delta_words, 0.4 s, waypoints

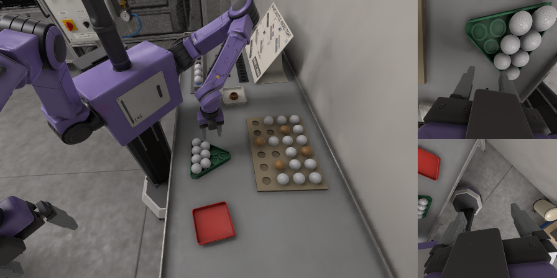R -340 398 66, 0 100 0, -67 0 -75, 94. L -31 654 521, 0 100 0, -98 -1 -18, 52. Base. Camera 1623, -5 80 60, 100 7 0

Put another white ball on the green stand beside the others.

R right 0 L right 125 down 9 near 1 cw 28 B500500500
